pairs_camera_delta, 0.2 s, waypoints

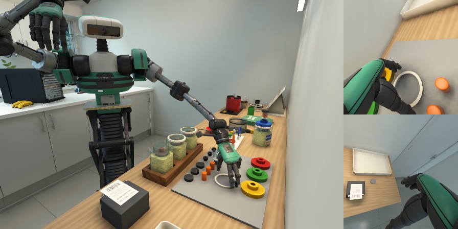R -344 -205 536, 1 96 27, 29 26 -92, 96, tips 15 -12 123, 21 106 124, 4 106 125, -13 107 122, -28 104 102. L 229 260 740, 3 97 26, -29 -24 93, 96, tips 15 12 123, 24 -105 124, 7 -106 125, -10 -40 66, -22 -39 60. Base. Camera 491, -1 -96 -27

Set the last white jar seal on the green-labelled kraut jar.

R: position x=+0 y=+0 z=+0 rotation rx=-0.1 ry=+0.0 rz=+0.1 | L: position x=+0 y=+14 z=+4 rotation rx=+0.3 ry=+0.0 rz=-0.2 thumb thumb_x=+0 thumb_y=+0 thumb_z=+0 middle middle_x=+0 middle_y=+0 middle_z=+0 ring ring_x=+0 ring_y=+0 ring_z=+0 little little_x=+0 little_y=+0 little_z=+0 | base forward=+0 left=+0 turn_left=+0.0
